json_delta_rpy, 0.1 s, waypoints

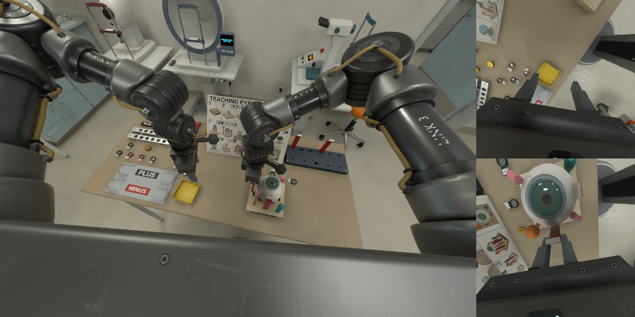R 395 -35 1024, 0 -3 -100, -99 15 0, 22. L 377 175 1098, -1 0 -100, -99 -15 1, 63. Base. Camera 119 5 1582, 54 4 -84, 7 -100 0

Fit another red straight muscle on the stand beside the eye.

{"right": {"position": {"x": -6.8, "y": -8.4, "z": -15.5}, "rotation": {"roll": -0.1, "pitch": 0.5, "yaw": 0.8}, "grip": 0.11}, "left": {"position": {"x": 0.3, "y": 0.2, "z": -0.7}, "rotation": {"roll": -0.1, "pitch": 0.9, "yaw": -0.1}}, "base": {"forward": 0.1, "left": 0.0, "turn_left": 0.0}}
